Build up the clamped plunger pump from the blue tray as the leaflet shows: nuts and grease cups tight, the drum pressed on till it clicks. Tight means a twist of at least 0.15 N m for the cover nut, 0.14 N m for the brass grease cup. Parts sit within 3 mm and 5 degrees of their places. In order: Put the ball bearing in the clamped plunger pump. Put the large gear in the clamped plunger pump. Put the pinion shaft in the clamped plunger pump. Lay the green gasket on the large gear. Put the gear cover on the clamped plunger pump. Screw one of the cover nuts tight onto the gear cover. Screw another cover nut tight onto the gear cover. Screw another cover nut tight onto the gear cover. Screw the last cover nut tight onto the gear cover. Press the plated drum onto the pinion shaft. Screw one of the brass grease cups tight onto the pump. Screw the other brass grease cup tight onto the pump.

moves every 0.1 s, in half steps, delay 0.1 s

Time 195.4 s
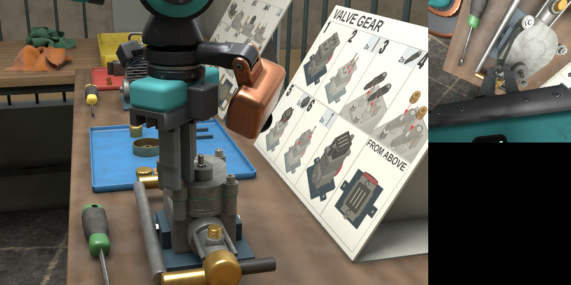C520 R489568398500600500543500590017

R498498501500352500500
R498498500502352500500
R500498500502352500500
R498498499502354501500
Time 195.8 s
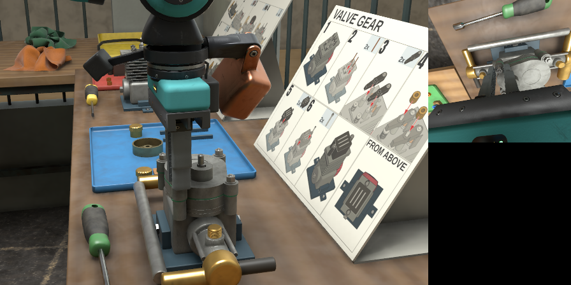C520 R489567398500600500462500592017

R498498499500354500500
R498498499500354500500
R499498498500354500500
R497498499500352500500
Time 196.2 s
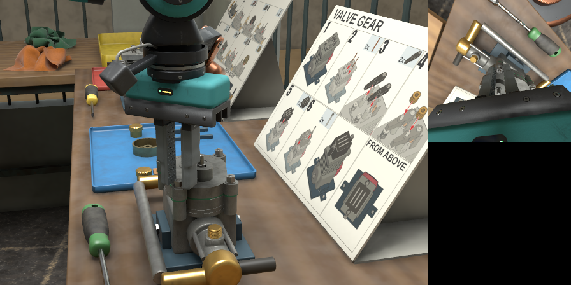C520 R489567398500600500406500534017

R498498500500352500500
R498498500500352500500
R498498500500354500500
R498498499500354500500
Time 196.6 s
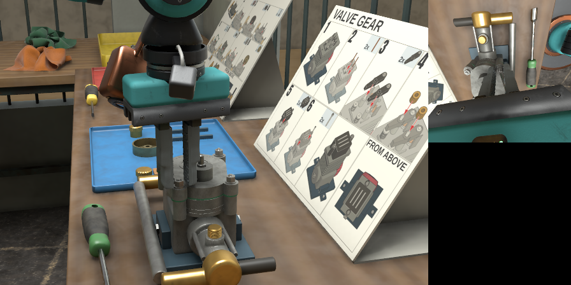C520 R489567398500600500407500463017

R498498499500368500500
R499498499500408500500
R500498500498452501493
R498498501
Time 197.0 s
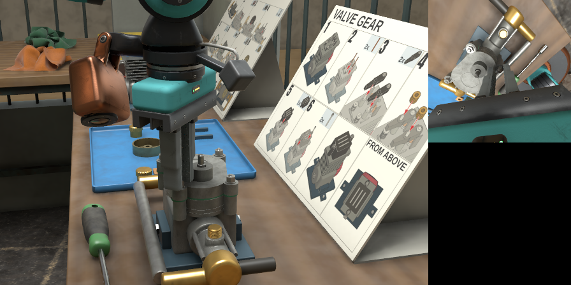C520 R489567398500600501461501408017

R498498501498496501493
R498498501500500500496
hold
R498498501500502500496
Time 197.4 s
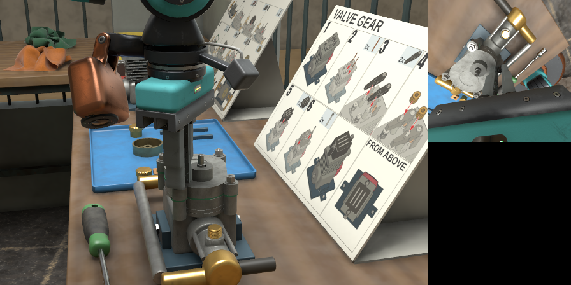C520 R489567398500600500464500407010

R498498501500514500500
R498498501500556500500
R498498501500598500500
R498498501500630500500
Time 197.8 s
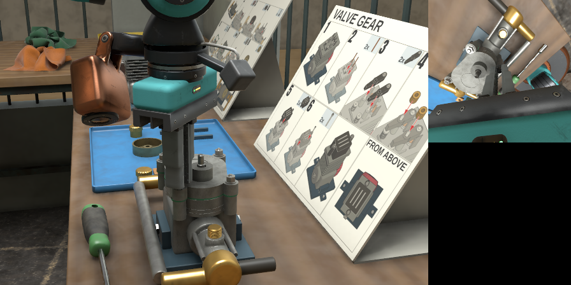C520 R489567398500600500450499413010

R497498499502642499500
R497498500501646499500
R497498501501646498500
R498498499501646498500
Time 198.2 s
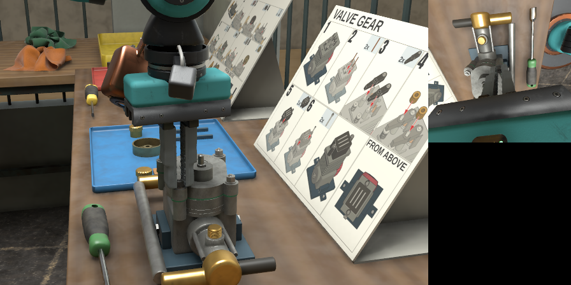C520 R489568398500600500403500475010

R498498500500646500500
R498498500500646500500
R498498501500646500500
R498498501499646498500
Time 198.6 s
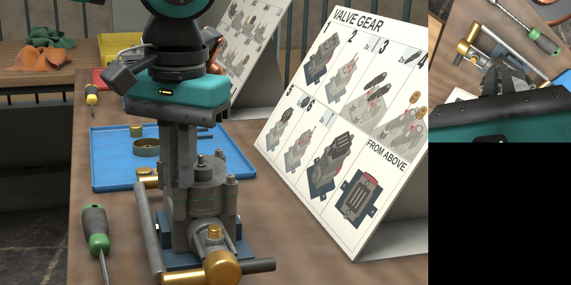C520 R489568398499600500416499554010

R498498501499646498500
R500498500498646499500
R500498500500646500500
R498498499500646500500
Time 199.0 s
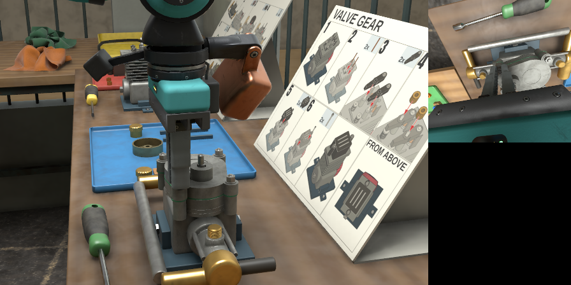C520 R489568398500600500482500598010

R498498500500646498500
R498498500498646498500
R500498500497646499500
R500498500500646500500
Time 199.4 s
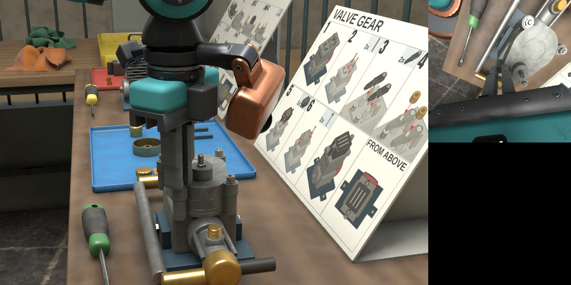C520 R489568398500600500560500580010

R499498499500642500500
R498498499500626500500
R498498499500610500500
R498498500500592500500
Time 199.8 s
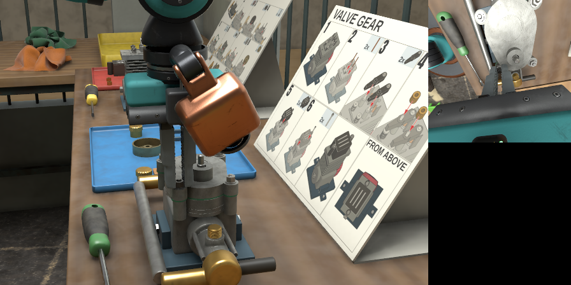C520 R489568398500600500599500515010

R498498500500580500500
R498498500500570500500
R498498500500558500500
R498498501500538500500
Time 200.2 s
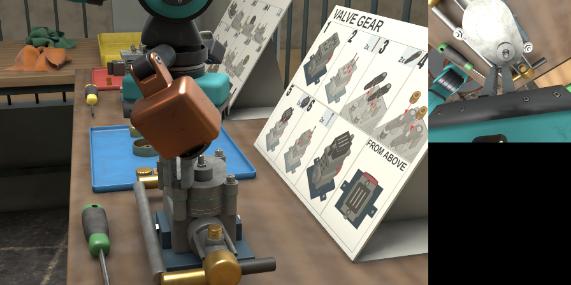C520 R489568398500600500596500470011

hold
hold
hold
hold
R497498499500500500510
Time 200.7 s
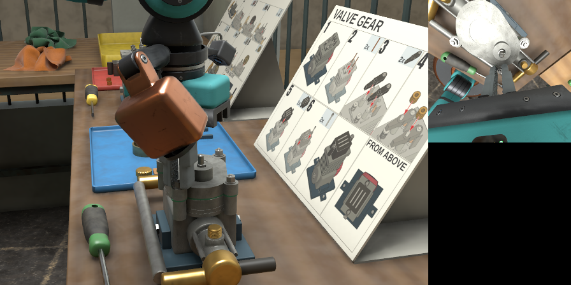C520 R489568398500600500591500459011

R497498499500500500507
hold
hold
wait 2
R497470503
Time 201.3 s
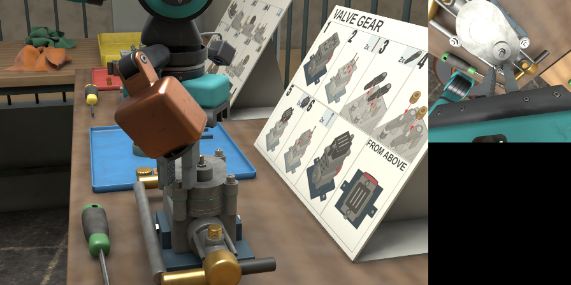C520 R489568398500600500591500459018

R497442512
R488426542
R482432576500500500540
R474464608500500500540
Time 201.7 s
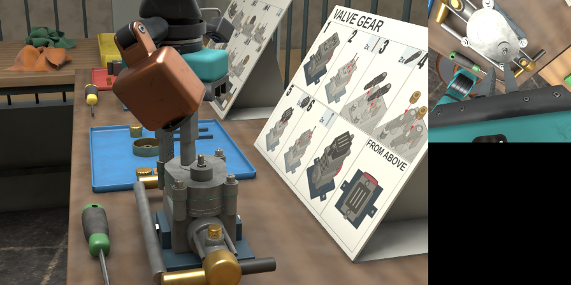C520 R489560401500600500591500459018

R469496626501500502540
R467522633501500502532
R466532636
R467534637
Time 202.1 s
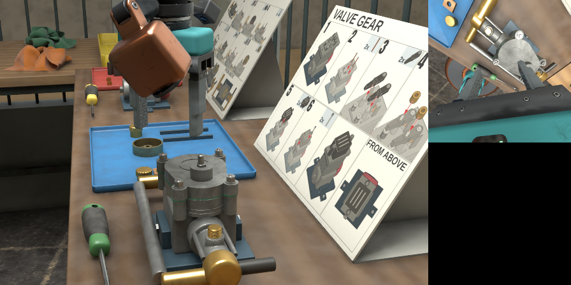C520 R484559421500600499591500459071

R467534637
R467534637502502499500
R467536637
R467536637
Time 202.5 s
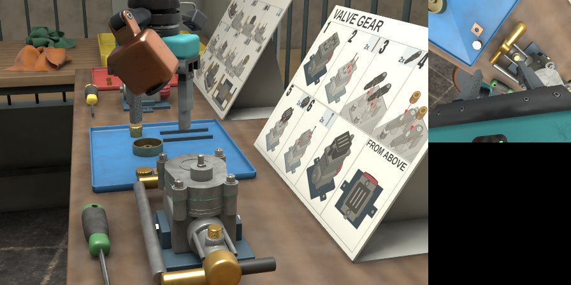C520 R479564443500600499591499458071

R466536638503500501500
R466534637
R466534637
R468534636
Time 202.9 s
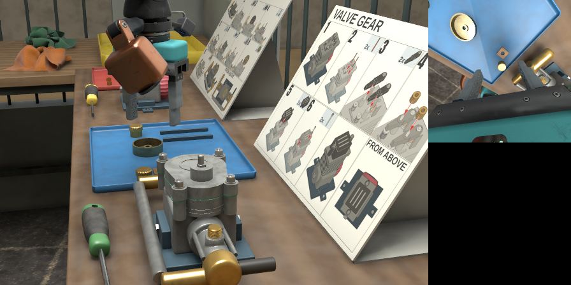C520 R474570465500600499591499458071

R468536631
R474542606
R480546577
R488536541
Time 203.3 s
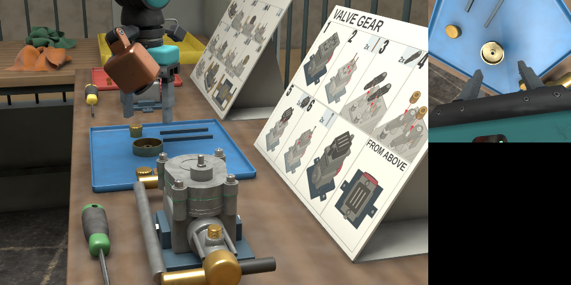C520 R469576485500600499591499458071

hold
R497506503
hold
hold
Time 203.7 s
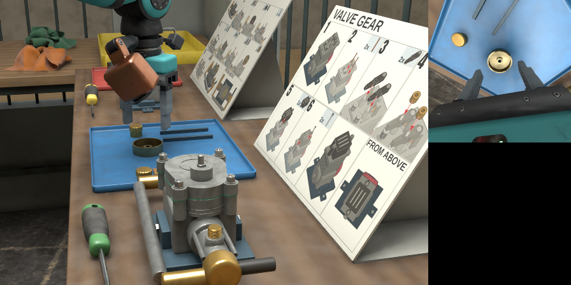C520 R468580489500600500591500458071

hold
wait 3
R498516496
R498534496
R498548496
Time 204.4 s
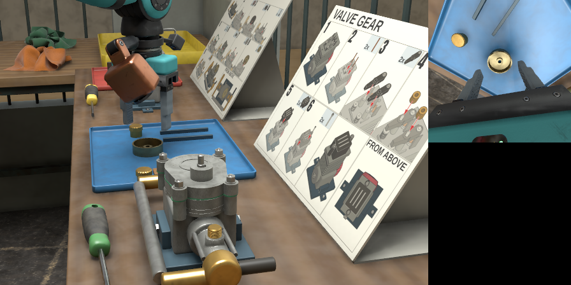C520 R468580489500600500591500458071

R498548496
R498542496
R498532496
R499518498
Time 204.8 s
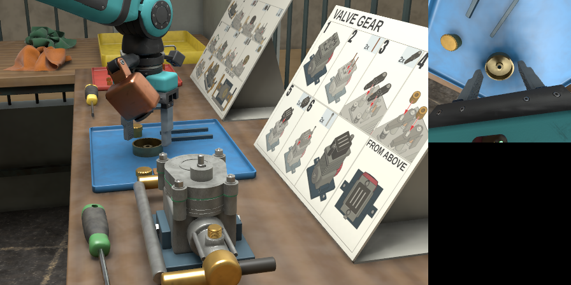C520 R468588489500600500591500458071

R499508498
R499500498
hold
hold
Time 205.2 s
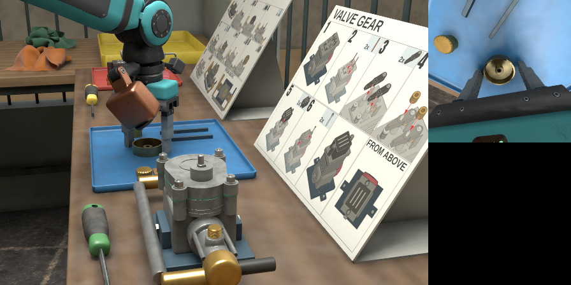C520 R469591489500600500591500458071

R499498498500502500460
R499498498500502500460
R499498498500500500460
R499496498500500500490
R497496499502500499490
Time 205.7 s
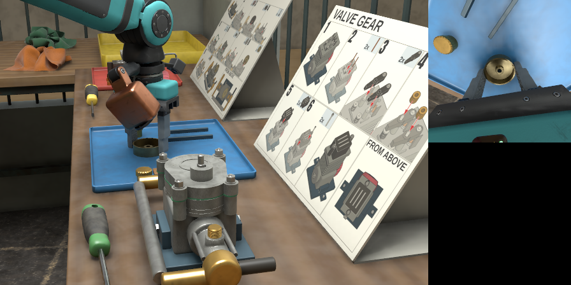C520 R469591489500600500591500458056

R497496499500500500490
hold
R499498498500500500500
hold
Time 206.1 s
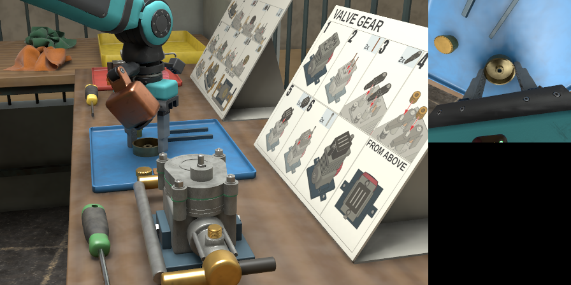C520 R468591489500600500591500458056

hold
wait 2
R499470494
R502442486
R510418460
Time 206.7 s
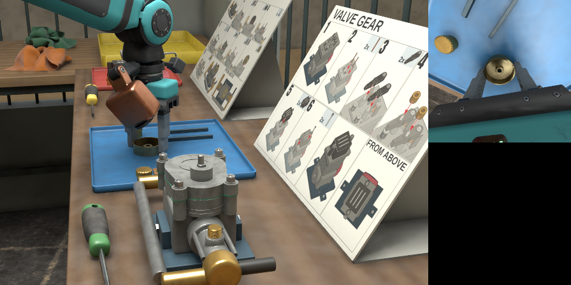C520 R469590489500600500591500458056

R521414431
R529426402
R536440384
R537452377
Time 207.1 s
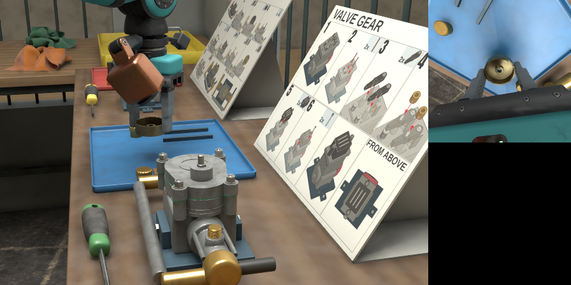C520 R472577478500600500591500458056

R540458373
R540460373
R539460371
R539460371
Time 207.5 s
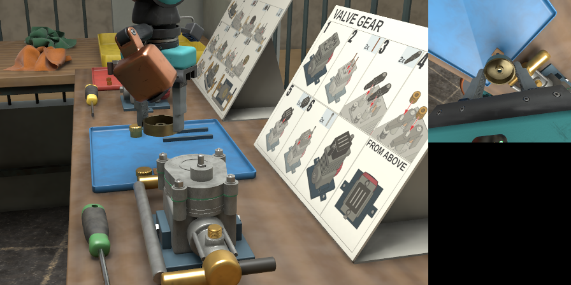C520 R479570458499600501591501458056

R539460371
R540458373
R540458373
R540458373
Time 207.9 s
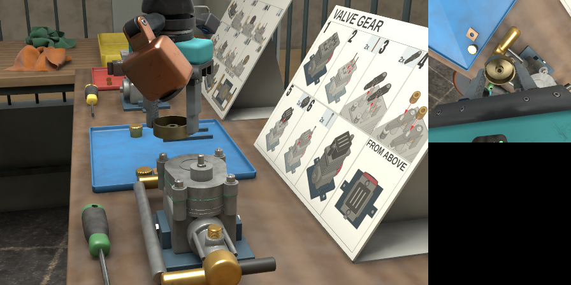C520 R485564437499600501591501458056

R541460370
R540460373
R540464377
R532482399
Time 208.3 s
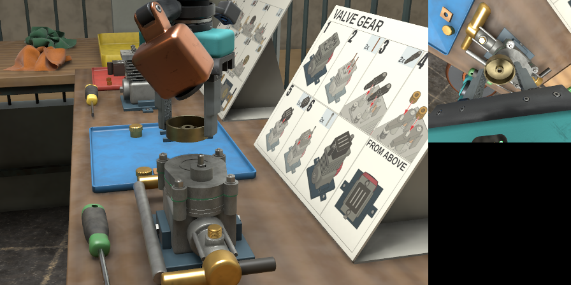C520 R492558417500600501591501458056

R522502425
R513512456
R506510480
hold
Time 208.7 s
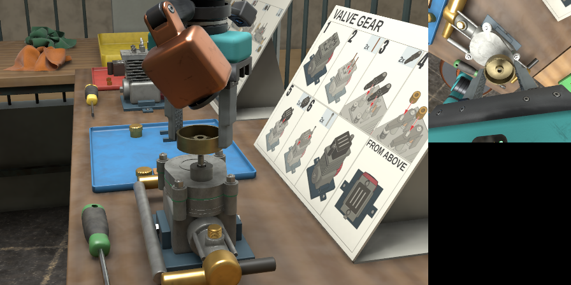C520 R496557405500600500591500458056

hold
R497498499
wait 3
R498498501
hold
hold
R498508501
R498518501
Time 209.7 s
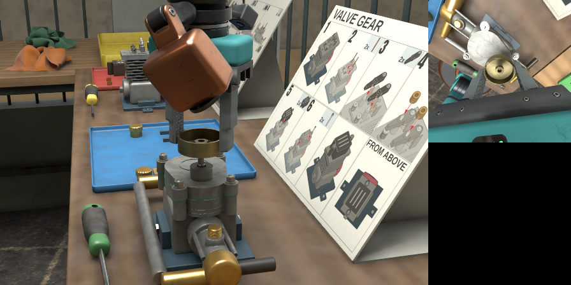C520 R496558405500600500591500458056

R497528499
R497530499
R497530499
R497528499
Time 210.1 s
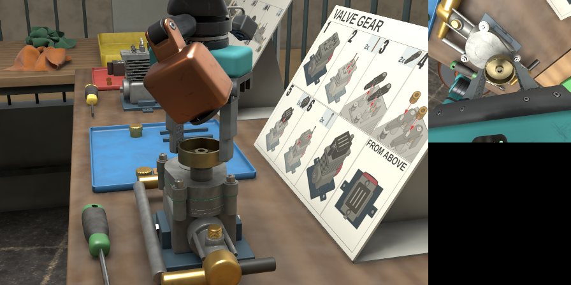C520 R496562405500600500591500458056

R498526501
R498520501500500500490
R498520501500500500490
R498520501500500500490
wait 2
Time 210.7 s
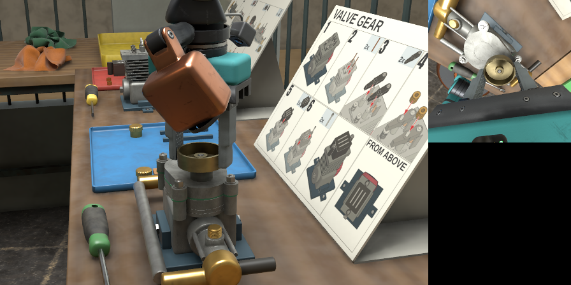C520 R496563405501600500591499458056

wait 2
R498512501
R498506501
R498498501
R498492501
R498490501
hold
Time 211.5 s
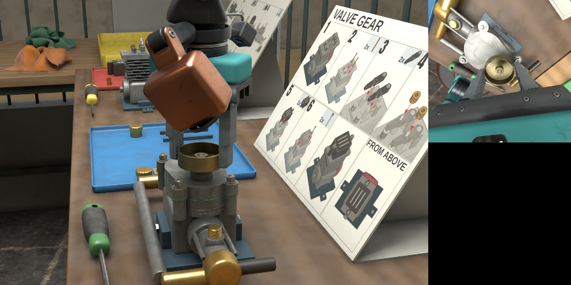C520 R496563405500600500591500458056

R497492499
hold
hold
R497500499
R497504499
